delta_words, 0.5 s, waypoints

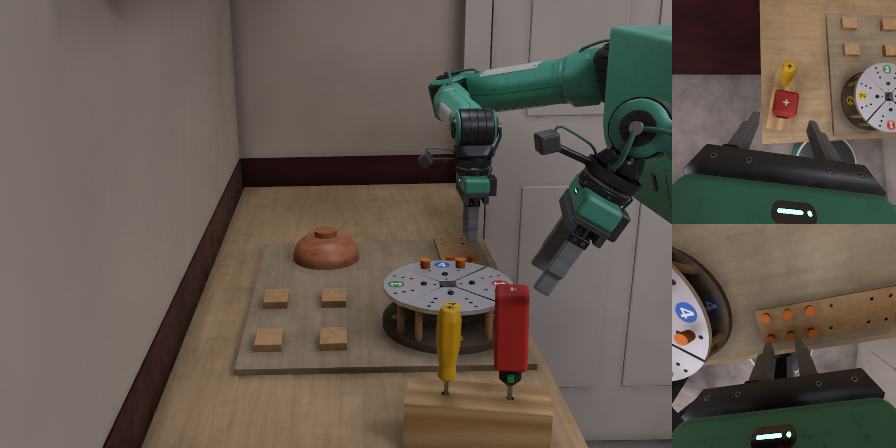R 251 528 1483, -1 100 -1, 0 1 100, 31. L 250 383 926, -48 87 9, 19 0 98, 70. Base. Camera 635, -1 32 95, 100 2 0

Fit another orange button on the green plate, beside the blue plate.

R right 15 down 64 away 54 tipaway 0 L right 0 tipaway 0 open 1 B500500500
